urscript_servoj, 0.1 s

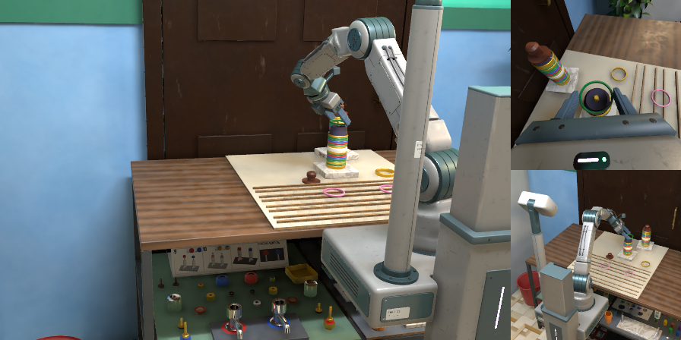R joints -16 38 -6 80 -48 63 -75, 693 -19 196, 25 -66 -71, -94 -35 -1, 64. Torso joints 444. Base. Camera -997 682 599, 92 -23 -31, -23 -97 3
servoj([-0.2802, 0.6686, -0.0961, 1.4048, -0.8300, 1.0946, -1.3051])
rq_move(107)
set_torso([0.444])
set_base([0.000, 0.000, 0.0000])

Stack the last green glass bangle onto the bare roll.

servoj([-0.2882, 0.6797, -0.0985, 1.4193, -0.8361, 1.0816, -1.2811])
rq_move(120)
set_base([0.000, 0.000, 0.0004])
